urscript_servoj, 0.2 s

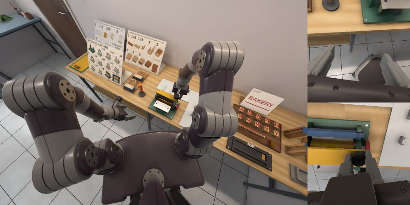R joints 9 10 30 108 0 32 15, 384 -237 143, -1 0 -100, -41 -91 0, 27. L joints 10 -9 52 127 105 35 15, 326 110 131, 36 -50 -79, -80 -60 1, 94. Torso joints 706. Base. Camera 8 -10 758, 50 -7 -86, -15 -99 0
servoj([0.1501, 0.1759, 0.5173, 1.8917, 0.0023, 0.5643, 0.2686]) # right
rq_move(181) # right
servoj([0.1732, -0.1525, 0.9150, 2.2242, 1.8327, 0.6074, 0.2603]) # left
rq_move(0) # left
set_torso([0.706])
set_base([0.000, 0.000, 0.0000])

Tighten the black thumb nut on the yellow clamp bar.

servoj([0.1500, 0.1784, 0.5157, 1.8884, 0.0027, 0.5673, 0.2772]) # right
rq_move(140) # right
set_base([0.000, 0.000, 0.0005])
